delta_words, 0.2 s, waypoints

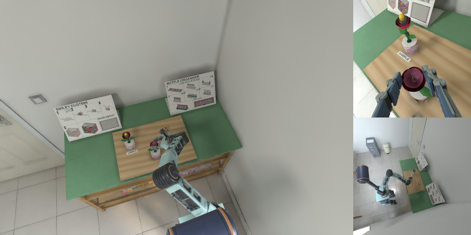R -145 1309 608, -65 73 22, 32 0 95, 48. Camera 1522, 0 85 53, 100 0 0

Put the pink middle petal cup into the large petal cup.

R right 0 tipaway 0 open 3
